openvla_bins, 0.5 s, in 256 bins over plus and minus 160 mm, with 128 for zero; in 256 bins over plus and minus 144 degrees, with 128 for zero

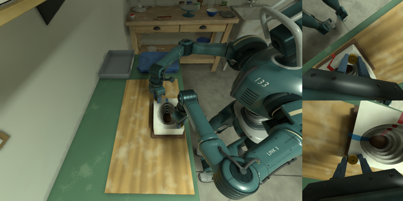R 35 -11 840, 4 64 76, 44 68 -59, 37. L 153 122 722, 4 65 76, -76 51 -39, 26. Base. Camera 749, -4 -65 -76

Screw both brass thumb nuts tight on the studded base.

128 128 128 128 125 124 50 128 128 128 128 131 132 86 128 128 128
